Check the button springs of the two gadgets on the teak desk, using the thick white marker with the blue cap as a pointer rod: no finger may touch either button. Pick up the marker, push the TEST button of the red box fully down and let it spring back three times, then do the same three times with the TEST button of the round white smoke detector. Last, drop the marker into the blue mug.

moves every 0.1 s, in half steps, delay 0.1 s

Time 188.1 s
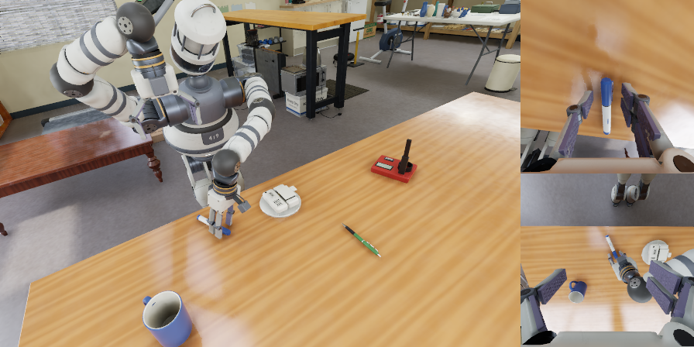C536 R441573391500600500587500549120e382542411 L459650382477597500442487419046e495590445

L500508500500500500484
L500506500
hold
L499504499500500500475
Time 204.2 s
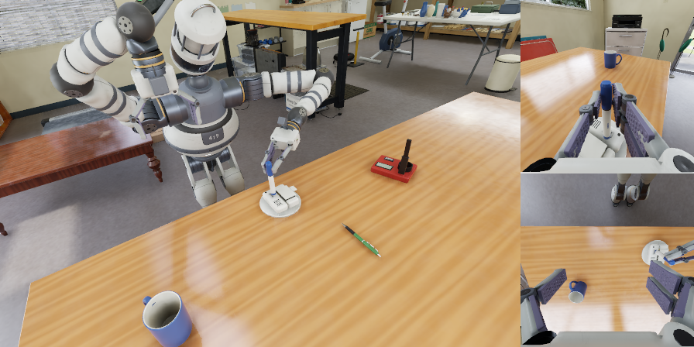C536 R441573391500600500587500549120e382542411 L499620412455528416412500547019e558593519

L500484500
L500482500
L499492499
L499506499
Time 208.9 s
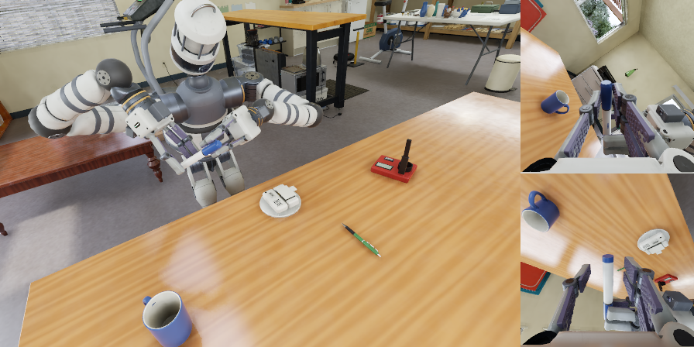C536 R450586375550584477530509595054e360564402 L469576374453493412455416531019e538608470

hold
hold
R500500500500500500460
R500500500500500500478
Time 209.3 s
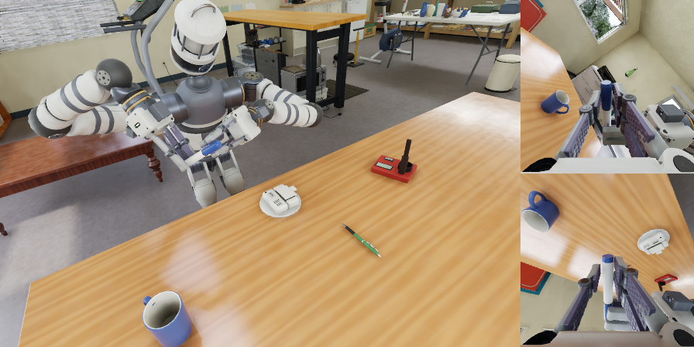C536 R450586376550584477530509595016e360564402 L469576374453493412455416531019e538608470

hold
hold
hold
hold
hold
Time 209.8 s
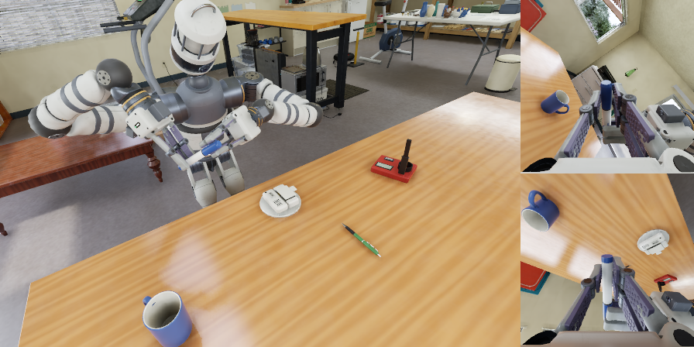C536 R450586376550584477530509595016e360564402 L469576374453493412455416531019e538608470

L500500500501500501535
hold
hold
hold
hold
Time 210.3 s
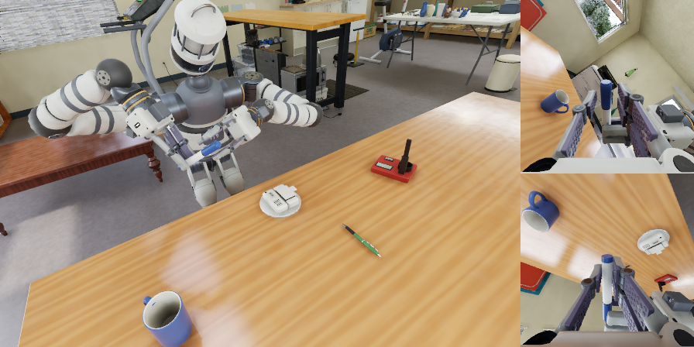C536 R450586375550584476530509595015e360564402 L469576374453494412455416530054e538608470

hold
L508502515
L522502542
L536498573
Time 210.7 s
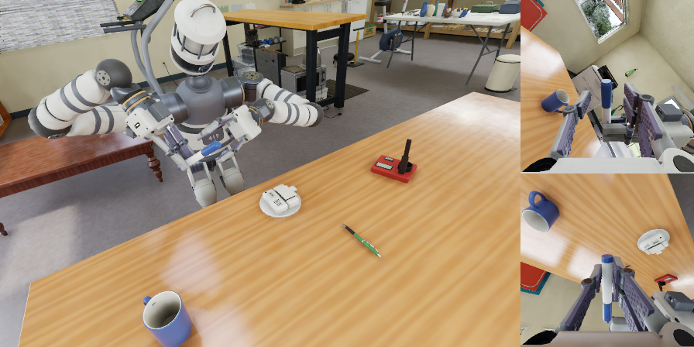C536 R450586375550583477530509595015e360564402 L471577378453494412455416530054e541608473

L542490594e548506578
R499496496498498507500 L538480593e544496576
R496490490495494518500 L526472574499500499500e534482558
R494488473490490533500 L513476545
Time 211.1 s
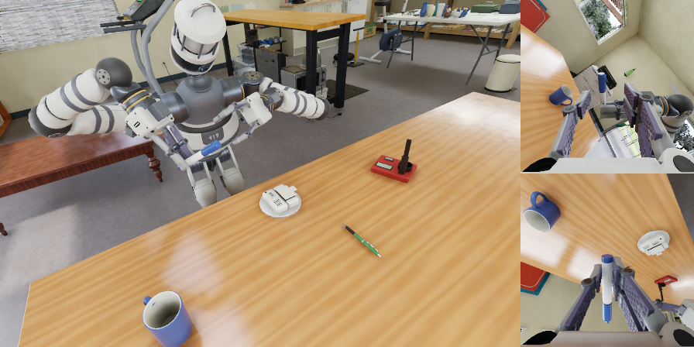C536 R449585375546586477528511595015e362562402 L479573395454493412455416530054e549608487

R491492454485486546500 L505486520
R489498440483482556500e588466493
R487504429480480561500e595472495
R485512424480480564500e596478499
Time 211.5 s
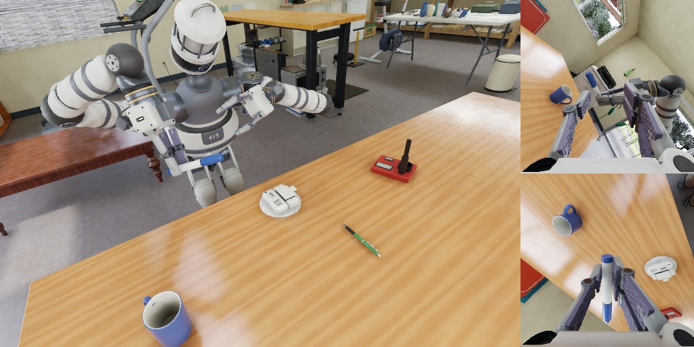C536 R447584363516595472509527596015e379556401 L479572397454493412455416530054e551606489

R484514420477480564500e592484503 L500498500
R484516420478478563500e589496503
R483518418478478563500
R484520417478478563500
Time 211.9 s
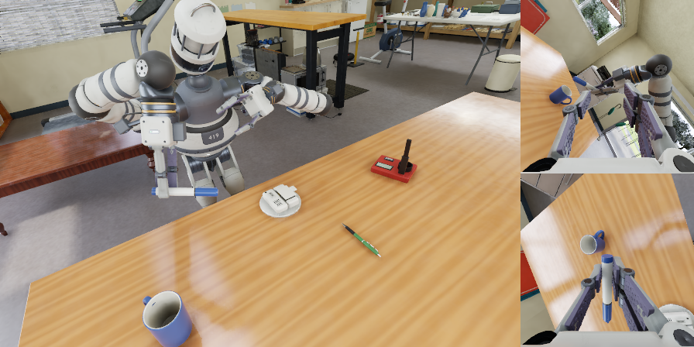C536 R443588347480589460480536591015e397554401 L479571397453493412455416530054e551606489

R484520417477478564500
R486522416477478564500
R487524417478478563500
R489524419480478564500
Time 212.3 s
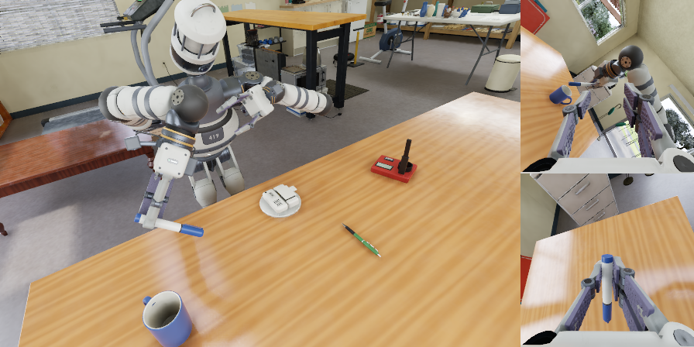C536 R440592331452568444452533581015e413560402 L479571397453493412455416530054e551606489

R488526422480476564500
R488528424478476563500e539564492 Le499500499
R491532430480476561500e526568487
R494530443483480553500e520560493
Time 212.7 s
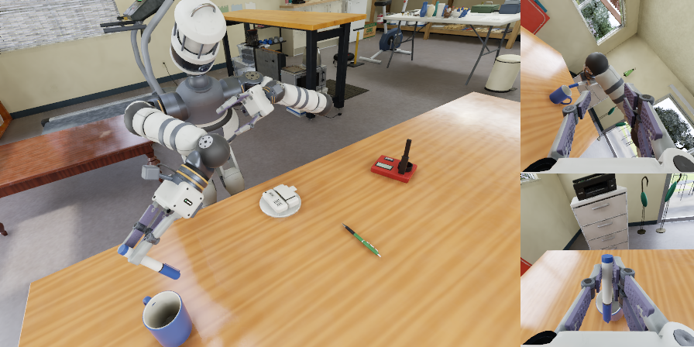C536 R437598316439536430430516569015e422572401 L479571397453493412455416530054e551606489

R498528462487484542500
R501518480492488526500
R500512492496494514500
hold
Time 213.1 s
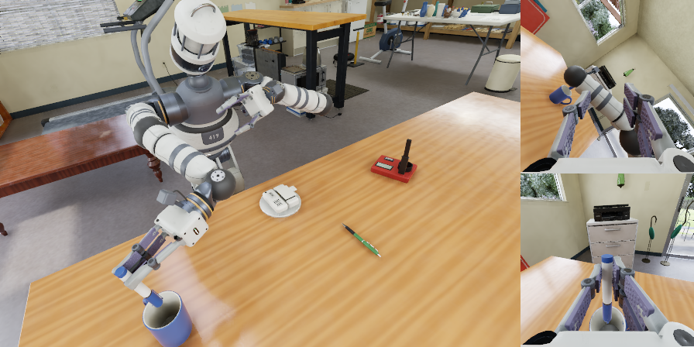C536 R437602311439518423422504563015e423579400 L479571397453493412455416530054e551606489

R500500500500500500500
hold
hold
R501512501
